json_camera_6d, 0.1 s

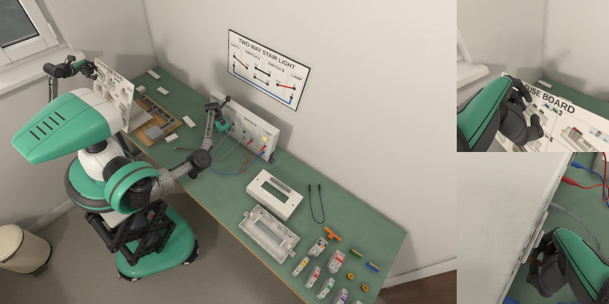R -29 -163 1445, -14 0 99, 67 74 9, 0, tips 15 37 106, 18 56 109, 6 45 62, -10 43 56, -22 42 51. L -694 -416 1285, 56 26 79, 21 87 -44, 13, tips 17 -27 106, 17 -67 107, 7 -43 74, -10 -40 66, -22 -39 60. Base. Camera 1146, 2 -59 -80
{"right": {"position": [-0.029, -0.163, 1.445], "rotation": [0.733, -0.672, 0.104, 0.666, 0.740, 0.090], "gripper": 0.000, "thumb": [0.015, 0.037, 0.106], "index": [0.018, 0.056, 0.109], "middle": [0.006, 0.045, 0.062], "ring": [-0.010, 0.043, 0.056], "little": [-0.022, 0.042, 0.051]}, "left": {"position": [-0.694, -0.416, 1.285], "rotation": [0.803, -0.411, -0.432, 0.209, 0.872, -0.442], "gripper": 0.013, "thumb": [0.017, -0.027, 0.106], "index": [0.017, -0.067, 0.107], "middle": [0.007, -0.043, 0.074], "ring": [-0.010, -0.040, 0.066], "little": [-0.022, -0.039, 0.060]}, "base": [0.000, 0.000, 0.000]}

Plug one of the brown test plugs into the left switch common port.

{"right": {"position": [-0.023, -0.167, 1.448], "rotation": [0.724, -0.683, 0.097, 0.677, 0.730, 0.093], "gripper": 0.000, "thumb": [0.021, 0.061, 0.088], "index": [0.025, 0.031, 0.088], "middle": [0.006, 0.045, 0.062], "ring": [-0.010, 0.043, 0.056], "little": [-0.022, 0.042, 0.051]}, "left": {"position": [-0.692, -0.417, 1.287], "rotation": [0.804, -0.411, -0.430, 0.209, 0.871, -0.444], "gripper": 0.013, "thumb": [0.017, -0.027, 0.106], "index": [0.017, -0.068, 0.107], "middle": [0.007, -0.043, 0.074], "ring": [-0.010, -0.040, 0.066], "little": [-0.021, -0.039, 0.060]}, "base": [0.000, 0.000, 0.000]}
